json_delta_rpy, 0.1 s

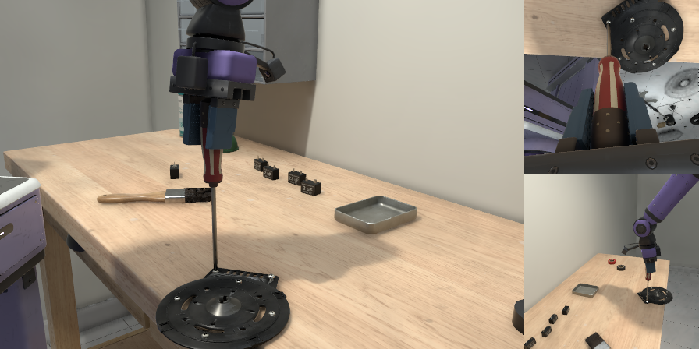R 693 92 196, -8 -16 -98, 87 -49 1, 27. Camera 836 -494 331, -12 95 -29, 99 13 1

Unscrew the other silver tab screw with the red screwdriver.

{"arm": {"position": {"x": 1.0, "y": -0.1, "z": 0.1}, "rotation": {"roll": -0.2, "pitch": 0.0, "yaw": 11.5}, "grip": 0.19}}
